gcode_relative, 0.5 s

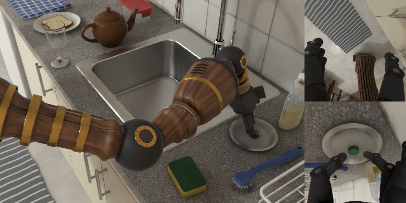R 465 -806 205, 7 -38 -92, 100 9 4, 36, tips 0 -28 145, 23 96 135, 0 25 147, -23 96 135. L 699 236 241, 0 0 -100, 0 -100 0, 126, tips 0 76 145, 23 -74 147, 0 -74 147, -23 -74 147. Camera -299 -688 900, 75 17 -64, 21 -98 -1

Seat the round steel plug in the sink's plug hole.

T1 G91 G1 X32.0 Y85.2 Z29.3 A1.1 B0.9 C14.5 S36.5
T1 M100 (index) 0.0 3.0 -2.5
T1 M100 (ring) 0.0 3.0 -2.6
